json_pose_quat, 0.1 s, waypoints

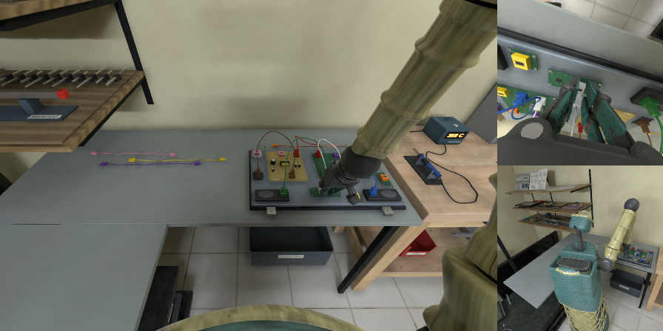R 558 -384 939, 42 -7 -90, 21 98 2, 15. Base. Head -12 42. Camera 132 -18 1494, 72 -16 -67, -21 -98 0
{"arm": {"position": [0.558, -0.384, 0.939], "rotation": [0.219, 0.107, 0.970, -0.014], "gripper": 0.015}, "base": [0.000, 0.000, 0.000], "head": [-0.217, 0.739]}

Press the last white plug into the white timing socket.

{"arm": {"position": [0.558, -0.384, 0.933], "gripper": 0.000}, "base": [0.000, 0.000, 0.001], "head": [-0.213, 0.739]}
